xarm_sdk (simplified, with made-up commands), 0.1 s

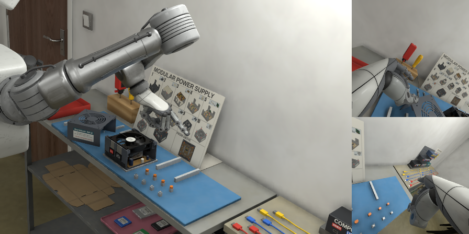R 505 -235 241, 0 0 -100, 48 -88 0, 35, tips 22 48 87, 17 151 108, 6 47 81, -11 43 72. L 589 375 154, 29 -88 -38, -94 -33 4, 33, tips 14 -22 136, 24 -83 138, 6 -58 125, -11 -62 126. Base. Camera -435 -1270 922, 64 65 -41, 74 -67 9
right.set_servo_cartesian([504.9, -235.4, 241.0, 180.0, 0.1, 28.9])
right.set_gripper_position(291)
right.move_thumb(22.5, 47.7, 87.0)
right.move_index(17.3, 151.5, 108.3)
right.move_middle(6.2, 47.3, 80.6)
right.move_ring(-10.6, 43.2, 71.7)
left.set_servo_cartesian([589.4, 375.0, 154.2, 174.0, -67.6, -64.9])
left.set_gripper_position(270)
left.move_thumb(13.6, -21.5, 136.2)
left.move_index(23.6, -83.1, 138.1)
left.move_middle(5.7, -58.1, 124.9)
left.move_ring(-11.3, -62.0, 126.3)
base.move(0.0, 0.0, 0.0)

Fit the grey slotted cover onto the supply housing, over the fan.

right.move_thumb(22.1, 47.0, 86.6)
right.move_index(17.6, 153.4, 105.1)
right.move_middle(6.2, 47.3, 80.7)
right.move_ring(-10.6, 43.2, 71.6)
left.set_gripper_position(558)
left.move_thumb(9.0, 8.5, 133.6)
left.move_index(17.5, -110.3, 135.0)
left.move_middle(6.3, -47.7, 83.9)
left.move_ring(-11.4, -42.5, 80.0)
base.move(0.2, 0.1, 0.0)
